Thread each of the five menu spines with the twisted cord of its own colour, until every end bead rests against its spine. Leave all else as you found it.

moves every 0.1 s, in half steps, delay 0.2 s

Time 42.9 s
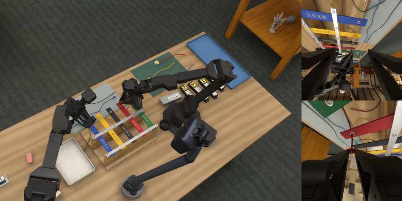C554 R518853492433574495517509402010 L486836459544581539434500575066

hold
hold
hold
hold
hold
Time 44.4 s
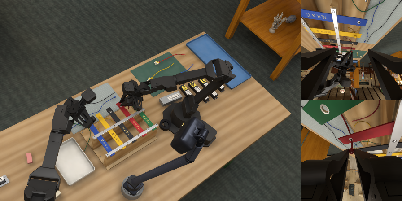C554 R519855492433574495517508402010 L486836459544581539434500575066

hold
hold
hold
hold
hold
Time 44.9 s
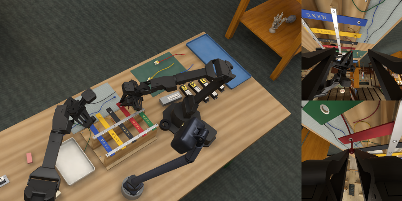C554 R519855492433574495517508402010 L486836459544581539434500575066

R498502505
R499508507
R501514511
R501514511
R500512509
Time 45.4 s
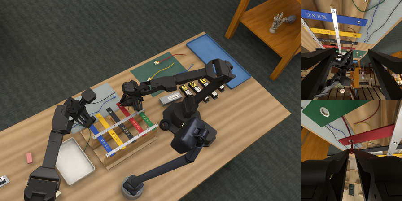C554 R519857492433574495517508402010 L486836459544581539434500575066

R499510507
R498506505
R498502505501502502514
hold
hold
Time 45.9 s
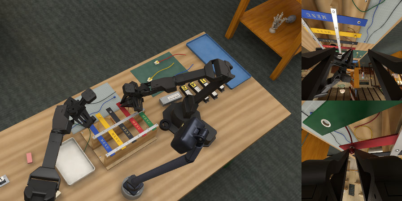C554 R520860493433574495517508402011 L486836459544581539434500575066

hold
hold
hold
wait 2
R494478501500500504500 L491476508506498499460
R491458505 L477478515506492499460
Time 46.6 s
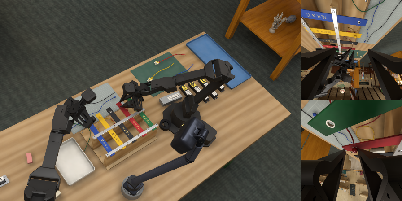C554 R519859494433574496516509402024 L486836459544581539434500575066

R498434508498496501500 L461484524499480494462
R507410508496490497540 L444490531491462484500
R531406510492486491540 L437496535482444476500
R557412507489482485540 L437500538476432470500
R574436504487482485500 L443504537473424465500
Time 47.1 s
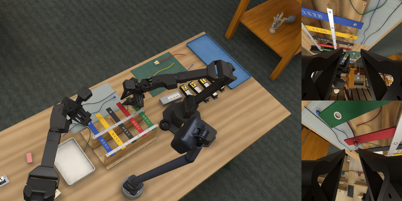C554 R521853495436576493520509402031 L481837461543581540426506567031

R577462502488484486500 L449506536471422461500
R563478501491490492500 L451508535471422461500
R544488501 L452508534470422459500
L451510532470422459500
R512494500498500501500 L453512531470422459500
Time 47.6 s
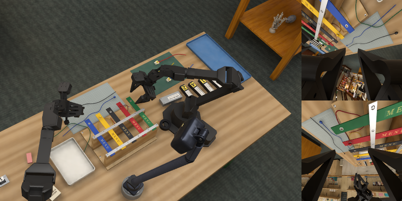C554 R534845495446582482531500405066 L471843467541581542409537516024

L457512529470422459500
L458512528470422459500
L460512527470424459500
L461512529470424459500
L459512530470422459500
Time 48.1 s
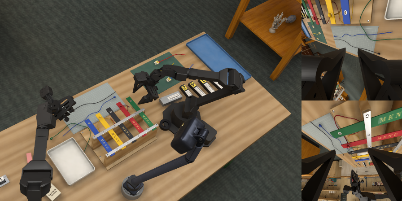C554 R537846495448583481532498405066 L464850471540581542426556462024

L459512530470422459500
L460514527470422459500
L460516527472422458500
L458518528472422458500
L458518531473422460500
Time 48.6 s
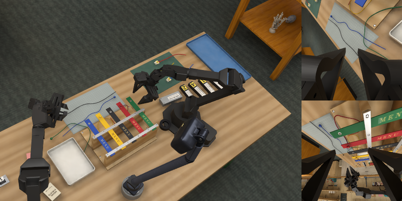C554 R537846495448583481532498405066 L457858475539582542476553419024

L459520532470422459500
L459522532471422461500
L460526532473426460500
L462530531475430464500
L464528530481440470500
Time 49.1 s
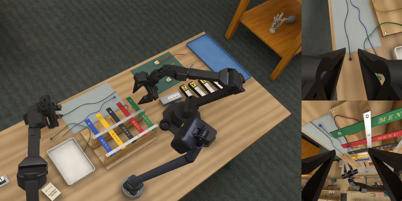C554 R537846495448583481532498405066 L450869479539582543542526413024

L465526527486452476500
L472516523494468485500
L477506520
L482492517505490497500
hold
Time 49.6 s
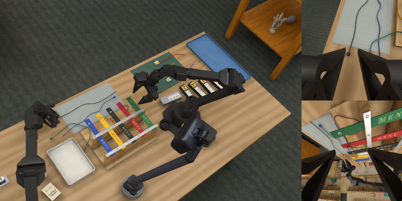C554 R537846495448583481532498405066 L444879482538582543572502431024

hold
hold
L487488514
L483504519
L480516521
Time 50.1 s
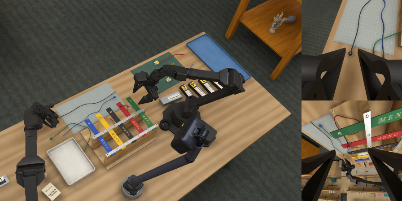C554 R537846495448583481532498405066 L444881483538582544573502432024

L476518523
L477510520
L480502518
L484490516
L488482516507500501497
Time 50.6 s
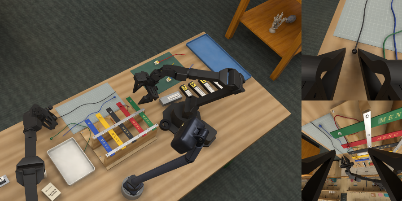C554 R537846495448583481532498405066 L441889485538582543574501433024

hold
L491474512507500501497
hold
L492474511507498501497
hold
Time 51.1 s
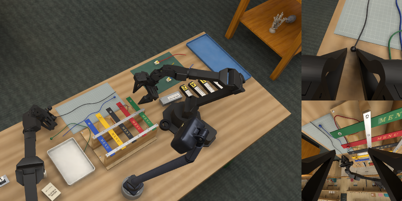C554 R537846495448583481532498405066 L440891486538582543574501432019

L492472511507498501497
hold
L493474508507498501497
hold
L493474508505500502497
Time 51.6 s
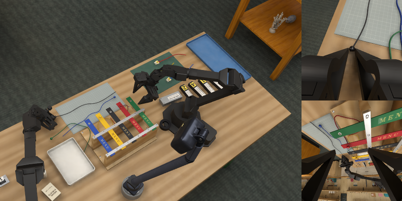C554 R537846495448583481532498405066 L440891486538582544574501433011

hold
L493472508505500502500
hold
hold
hold
L499440514510502501500
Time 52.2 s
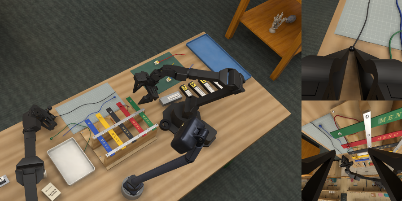C554 R537846495448583481532498405066 L440891486538582544574502433011

L505410518513504502500
L517382518520512507500
L526360518526518513500
L542330518542528525500
L554310518553534537500
L563310515559536547500
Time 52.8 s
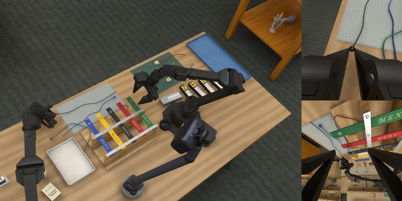C554 R537846495448583481532498405066 L441886486539581544571504430011

L564316512561536555500
L561320511564534560500
L555322508564534565500
L553324505564532569500
L553330500564530572500
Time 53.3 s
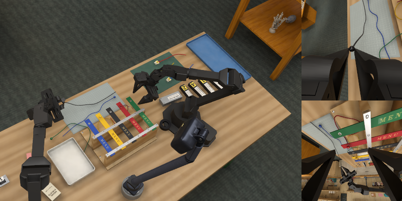C554 R537846495448583481532498405066 L452858489526573563540551424011

L556330498564530572500
L561330498562532573500
L562328495563532575500
L560326492563532575500
L562324492563534575500
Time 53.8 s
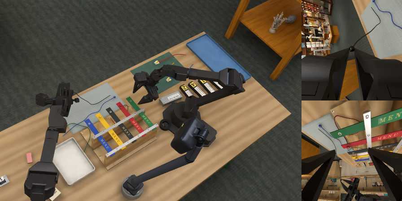C554 R537846495448583481532498405066 L462835490511555583492583445011

L565320493562536573500
L566318490564534572500
L567312488564532569500
L571316488562528569500
L578326488554526568500
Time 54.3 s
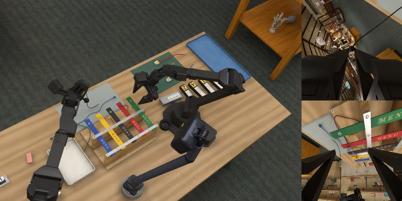C554 R537846495448583481532498405066 L474813490512530595439578483011

L587326483552524565500
L591324478552522560500
L588338473549518546500
L582352470543516531500
L575368462534514515500
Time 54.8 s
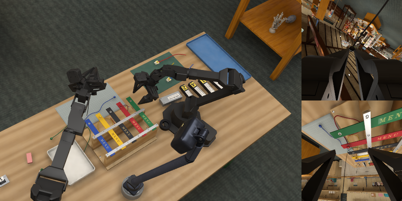C554 R537846495448583481532498405066 L489787489521506598410541516011

L568384457524512505500
L555390444518510499500
L546394435515510498500
L532412438
L519416444514506497500
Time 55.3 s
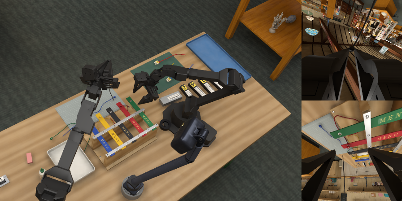C554 R537846495448583481532498405066 L502770484529495596408528529011

L507428452
L501450465
L498464471
L496468472
L498466471
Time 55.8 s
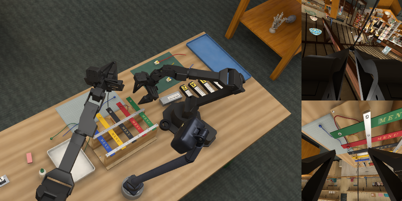C554 R537846495448583481532498405066 L506767480531493595409527532011

L498466471
L498464471
L497460474
hold
L497450474
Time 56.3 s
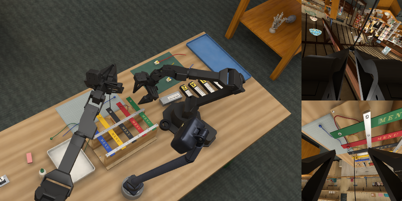C554 R537846495448583481532498405066 L506771480531493595409527532011

hold
hold
hold
hold
hold
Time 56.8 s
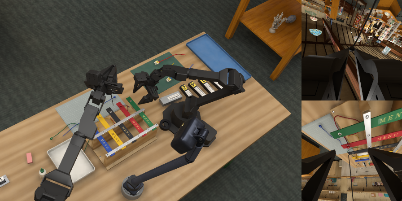C554 R537846495448583481532498405066 L507772480531493595409527532011

hold
hold
hold
hold
hold
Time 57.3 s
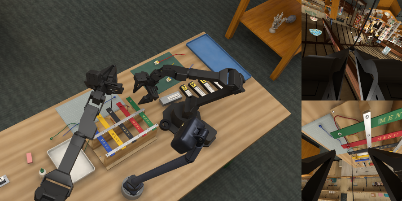C554 R537846495448583481532498405066 L507772480531493595409527532011

hold
hold
hold
hold
hold
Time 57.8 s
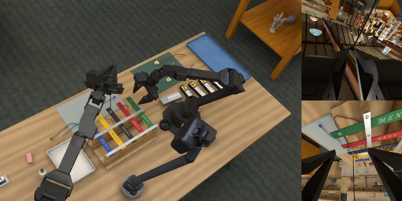C554 R537846495448583481532498405066 L507772480531493595409527532011

hold
hold
hold
hold
L495450475
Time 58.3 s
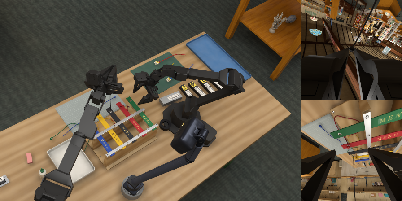C554 R537846495448583481532498405066 L507772480531493595409527532011

L493452476
L492456477
L490454478
L487452477
L487450477
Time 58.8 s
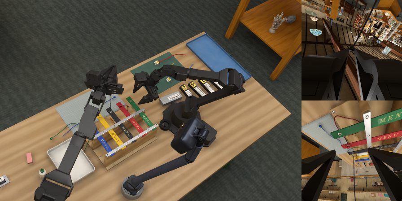C554 R537846495448583481532498405066 L507772480532493595409528532011

hold
hold
hold
L488450484
L489456488
L491458492
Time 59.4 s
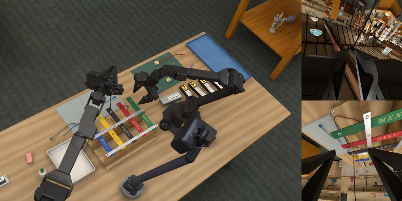C554 R537846495448583481532498405066 L507773480532493594410528533011

L492462493
L491464496
L491468496
hold
L490466494
hold
L490466494
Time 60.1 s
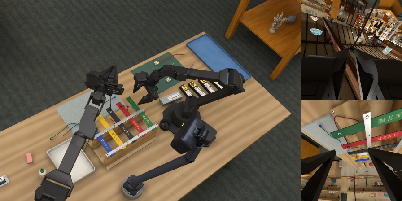C554 R537846495448583481532498405066 L507773480532493594410528533011

hold
hold
hold
hold
L490464494
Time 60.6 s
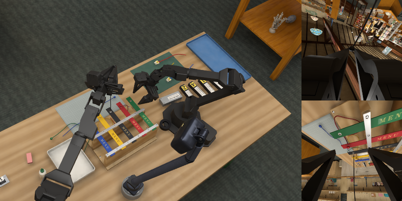C554 R537846495448583481532498405066 L507773481532492594410528533011

hold
L491466496
hold
hold
L490466494
hold
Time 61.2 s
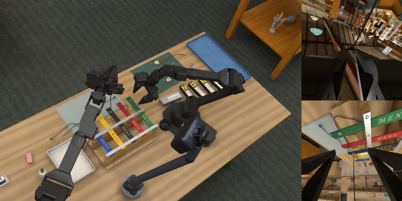C554 R537846495448583481532498405066 L507773481532492594410528533011

hold
hold
hold
L489468485505500497500
L491478480502500499500
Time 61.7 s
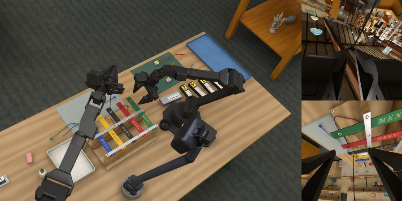C554 R537846495448583481532498405066 L507773481532492594410528533011

L491508480492500502500
L491536484482498505500
L492558493469498510500
L497572502458498515500
L498570505453500515500
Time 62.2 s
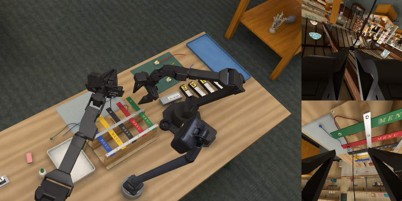C554 R537846495448583481532498405066 L507780481532499595409528531011

L499560507456500516500
L499538503466500512500
L497518499475500509500
L497508499484500504500
L497504499490500503500
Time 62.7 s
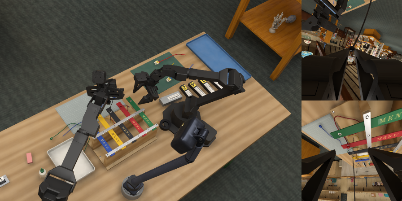C554 R537846495448583481532498405066 L508799483529535589406526521011

L496502500492500502500
L495498498495500503500
L494482494
L491464489506500499500
L491456489
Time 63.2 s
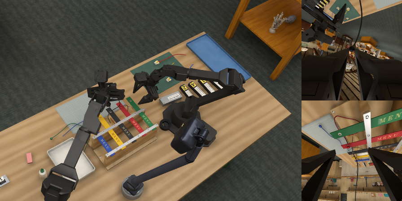C554 R537846495448583481532498405066 L508806483528546584405525518011

hold
L491448489
L491442489510500497500
hold
L491442489
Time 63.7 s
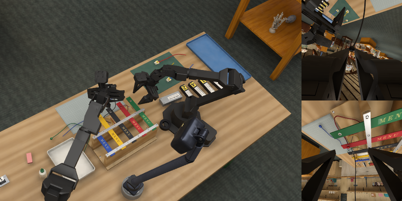C554 R537846495448583481532498405066 L508808483528547584405525518011

hold
hold
hold
hold
hold
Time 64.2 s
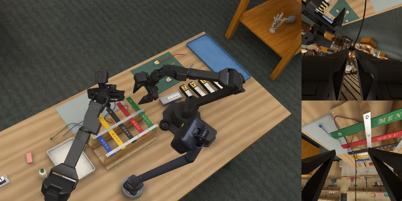C554 R537846495448583481532498405066 L508809483528548583405525518011

hold
L485462497506498499500
L477482504500498500500
L458488503498494501500
L438494505497490502500
L431508511492488502500
L435526516489490504500
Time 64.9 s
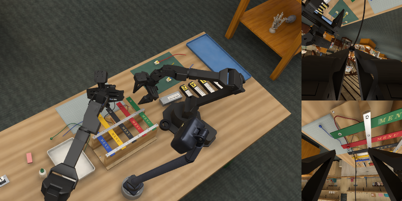C554 R537846495448583481532498405066 L507809483528549583405525517011

L453540515488492502500
L475548512490496503500
L496538505492500502500
L510538501490502503500
L520540498489504504500
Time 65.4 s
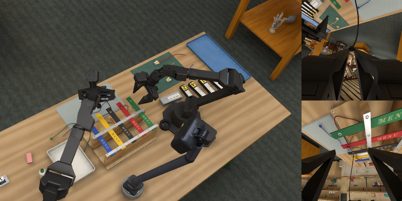C554 R537846495448583481532498405066 L496819486521558579403523509011

L530540497489506504500
L539534496492506502500
L546536497492508502500
L548546496492508502500
L549554498490508503500
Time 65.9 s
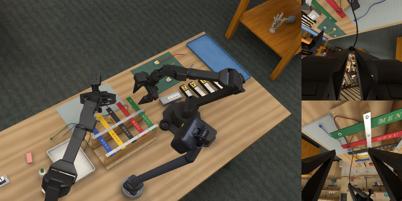C554 R537846495448583481532498405066 L498833486520567572403521507011

L546556500490508503500
L541550500492506502500
L527528499
L516504496503504498500
L507492496508502498500
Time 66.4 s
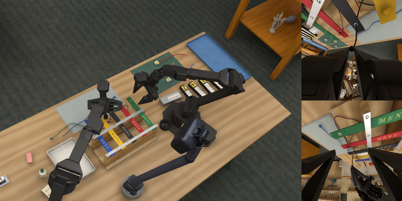C554 R537846495448583481532498405066 L506849486520575563402519510011

L504488495
L504468495
hold
hold
hold
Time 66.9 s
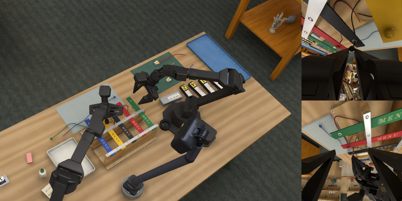C554 R537846495448583481532498405066 L507859485520577560402518510011

hold
hold
hold
hold
hold
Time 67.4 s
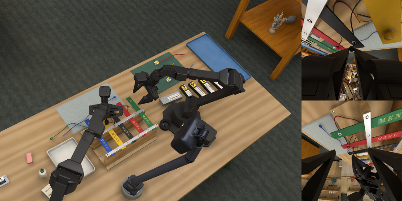C554 R537846495448583481532498405066 L507859485520577561402518510011

hold
hold
hold
hold
hold
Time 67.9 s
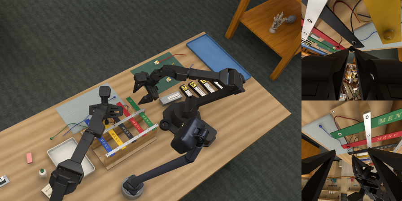C554 R537846495448583481532498405066 L507859485520577561402518510011

L509446500
L511452499
L514460497
L515462494
L515458494
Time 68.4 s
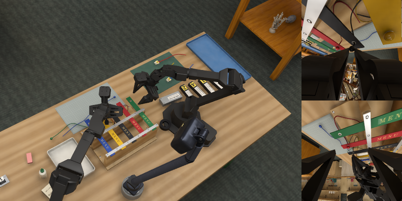C554 R537846495448583481532498405066 L507859485520577561402518510011

L516452496
L516454496
L516454496507502496514
L515454494507502496500
hold
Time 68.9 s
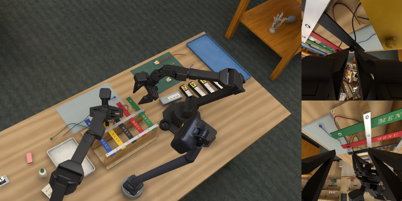C554 R537846495448583481532498405066 L508861484520576562402518510011

hold
hold
hold
L499428503510500497500
L487408505511498496500
L467392498511494496500
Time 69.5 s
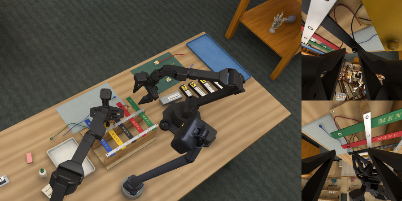C554 R537846495448583481532498405066 L509861484521576562402518510025

L441380489513492495500
L410388475511486496500
L386416461506478494500
L379446456496460484500
L380464455484442472500
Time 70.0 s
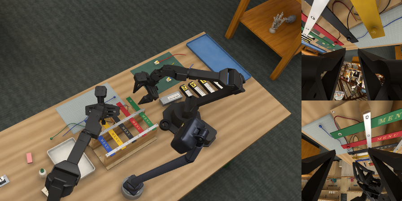C554 R537846495448583481532498405066 L501853481518576562402519506025

L390476456477428463500
L398482457470422459500
L406492463470418459500
L413500468469416462500
L420502472470414464500
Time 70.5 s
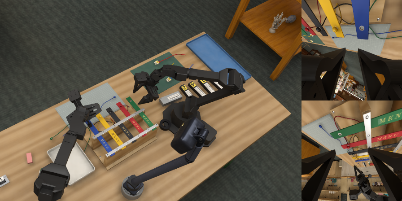C554 R537846495448583481532498405066 L480856472509584553414534461025

L424504471470414467500
L426508475471412468500
L425512478473410472500
L425514478474408474500
L428518478474408478500
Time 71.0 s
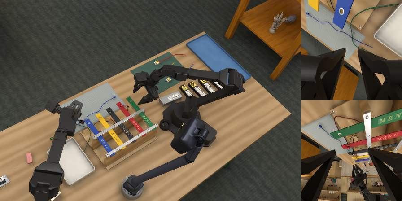C554 R537846495448583481532498405066 L465862465503594534463533413025

L428522478475408480500
L429526480475408484500
L430530482476410486500
L433536483476414490500
L440536483480426493500
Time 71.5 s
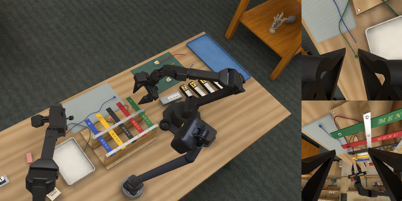C554 R537846495448583481532498405066 L451870460501599514528513405025

L451534486486438496500
L464524493492456498500
L477514499496470497500
L487504501
hold
